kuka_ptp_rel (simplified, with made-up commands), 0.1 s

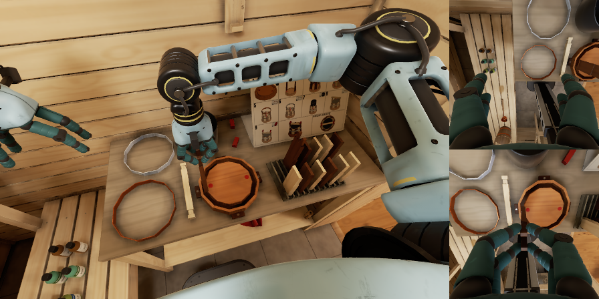R joints 103 23 -99 105 -79 84 -7, 405 -25 1059, -1 -2 -100, -3 -100 2, 6, tips 19 -11 130, 19 11 130, -19 11 130, -19 -11 130. L joints 116 62 -100 110 106 -98 137, 434 266 1152, 0 0 -100, 0 -100 0, 112, tips 19 66 131, 19 -66 131, -19 -66 131, -19 66 131. Torso joints 771. Base. Head -15 54. Camera 124 -17 1461, 56 -15 -81, -26 -96 0

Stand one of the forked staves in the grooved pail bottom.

R: PTP_REL {A1 -0.13, A2 -0.12, A3 -0.09, A4 -0.06, A5 -0.15, A6 -0.11, A7 0.06}
R: GRIP(0.0)
